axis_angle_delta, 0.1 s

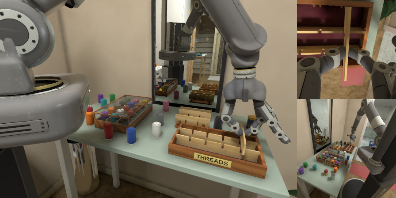R 638 2 99, 11 -8 -99, 77 -62 14, 0, tips 0 -12 175, 30 94 176, 0 10 177, -30 103 173. Base. Camera 222 -392 375, 23 92 -32, 97 -24 -1

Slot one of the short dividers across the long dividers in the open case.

position: -0.1 0.0 -0.8; rotation: -1.00 0.04 0.09 0.4; thumb: 0.0 2.1 -1.0; index: 0.0 0.0 0.0; middle: 0.0 -3.2 -1.8; ring: 0.0 0.5 -0.3
base: 0.0 0.0 0.0
